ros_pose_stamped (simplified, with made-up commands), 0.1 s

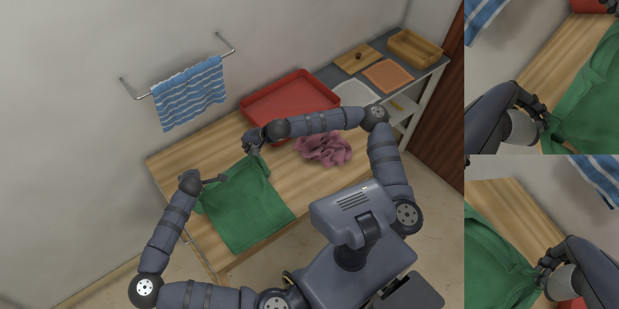R 581 -59 953, -1 0 -100, 95 31 -1, 0, tips 14 45 122, 20 58 125, 3 59 125, -13 52 122, -28 54 109. L 568 184 942, -1 0 -100, -95 31 1, 0, tips 17 -46 122, 22 -58 126, 5 -53 125, -13 -49 122, -28 -51 109. Base. Camera -118 374 2099, 52 -26 -81, -54 -84 -8
right_pose: {position: {x: 0.5806, y: -0.0591, z: 0.9532}, orientation: {x: -0.587, y: -0.810, z: 0.001, w: 0.004}}
right_gripper: {position: 0.0000}
right_thumb: {thumb_x: 0.0143, thumb_y: 0.0448, thumb_z: 0.1216}
right_index: {index_x: 0.0203, index_y: 0.0582, index_z: 0.1252}
right_middle: {middle_x: 0.0028, middle_y: 0.0588, middle_z: 0.1253}
right_ring: {ring_x: -0.0127, ring_y: 0.0523, ring_z: 0.1215}
right_little: {little_x: -0.0279, little_y: 0.0538, little_z: 0.1093}
left_pose: {position: {x: 0.5675, y: 0.1835, z: 0.9419}, orientation: {x: 0.587, y: -0.810, z: -0.002, w: 0.003}}
left_gripper: {position: 0.0000}
left_thumb: {thumb_x: 0.0170, thumb_y: -0.0455, thumb_z: 0.1219}
left_index: {index_x: 0.0221, index_y: -0.0575, index_z: 0.1263}
left_middle: {middle_x: 0.0055, middle_y: -0.0535, middle_z: 0.1246}
left_ring: {ring_x: -0.0129, ring_y: -0.0492, ring_z: 0.1219}
left_little: {little_x: -0.0278, little_y: -0.0510, little_z: 0.1094}
base: {forward: 0.0000, left: 0.0000, turn_left: 0.000}

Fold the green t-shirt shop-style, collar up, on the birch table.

right_pose: {position: {x: 0.6146, y: -0.0597, z: 0.9270}, orientation: {x: -0.601, y: -0.799, z: 0.021, w: 0.025}}
right_thumb: {thumb_x: 0.0206, thumb_y: 0.0784, thumb_z: 0.1006}
right_index: {index_x: 0.0198, index_y: 0.0349, index_z: 0.1139}
right_middle: {middle_x: 0.0047, middle_y: 0.0465, middle_z: 0.1195}
right_little: {little_x: -0.0278, little_y: 0.0542, little_z: 0.1093}
left_pose: {position: {x: 0.5991, y: 0.1849, z: 0.9187}, orientation: {x: 0.601, y: -0.799, z: -0.019, w: 0.025}}
left_thumb: {thumb_x: 0.0205, thumb_y: -0.0790, thumb_z: 0.1006}
left_index: {index_x: 0.0190, index_y: -0.0309, index_z: 0.1136}
left_middle: {middle_x: 0.0051, middle_y: -0.0422, middle_z: 0.1185}
left_ring: {ring_x: -0.0129, ring_y: -0.0491, ring_z: 0.1219}
left_little: {little_x: -0.0270, little_y: -0.0516, little_z: 0.1087}
